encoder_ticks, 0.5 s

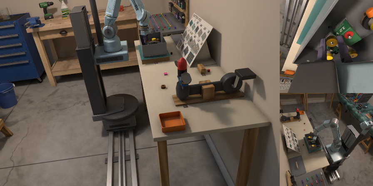R joints 13 16 -29 132 4 40 155, 335 -211 949, 0 1 -100, 62 78 0, 24. Torso joints 499. Base. Camera 226 -1924 1539, 1 85 -52, 99 -7 -11
2195,2235,1722,3555,2096,2498,3817,24,499,0,0,2048

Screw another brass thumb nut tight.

2152,2239,1673,3561,2117,2501,3964,0,499,0,0,2048
